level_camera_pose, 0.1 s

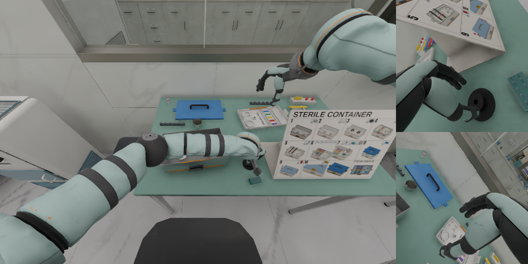R 220 259 357, 0 100 0, -24 0 97, 66, tips 13 0 104, 18 79 106, 3 79 105. L 243 536 266, 0 100 0, -87 0 -50, 44, tips 12 -11 104, 17 -68 105, 4 -68 105. Base. Head 0 44. Camera 580, 0 78 62, 100 0 0
R555565339500600500476500597066t500500500i500500500m500500500 L561634317500600500413500450044t500500500i500500500m500500500 B500500500 E500500

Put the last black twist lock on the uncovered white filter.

R555565339500600500476500597067 L561634317500600500413500450045
